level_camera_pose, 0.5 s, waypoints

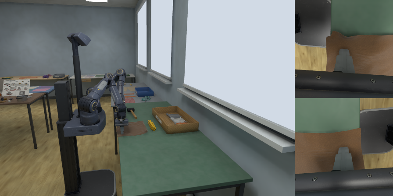R -218 675 1417, 0 100 1, -98 0 -20, 0. L -258 675 1608, 0 100 0, 98 0 20, 0. Base. Camera 688, 0 25 97, 100 0 0
R445669604500600501402500480000 L435669652500600500598500520000 B500500500

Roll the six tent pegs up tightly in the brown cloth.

R444669604500600501402500480000 L434669652500600500598500520000
